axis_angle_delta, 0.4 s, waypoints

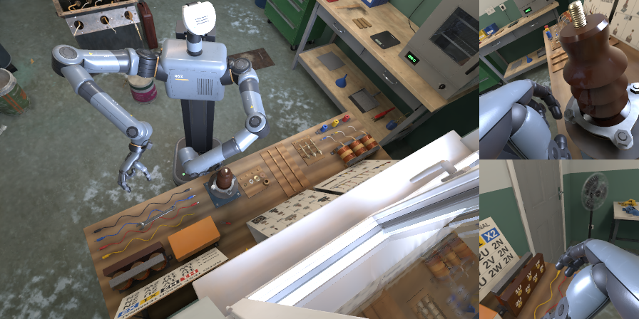R 578 -214 324, 55 34 -77, 52 -86 0, 72, tips 17 2 124, 28 91 125, 6 91 124, -13 40 66. L 429 92 139, 16 11 -98, 60 -80 1, 11, tips 18 -27 107, 26 -66 109, 6 -44 75, -13 -40 67. Base. Camera 987 66 1344, -46 13 -88, 4 99 12

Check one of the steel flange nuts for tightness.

right position: 0.0 0.1 0.0; gripper: 7.2; thumb: 0.0 0.0 0.0; index: 0.0 0.0 0.0; middle: 0.0 0.0 0.0; ring: 0.0 0.0 0.0
left position: 2.3 -1.2 0.0; rotation: -0.01 0.00 1.00 25.2; gripper: 1.1; thumb: 0.0 0.0 0.0; index: 0.0 0.0 0.0; middle: 0.0 0.0 -0.1; ring: 0.0 0.0 -0.1
base: 0.0 0.0 0.0
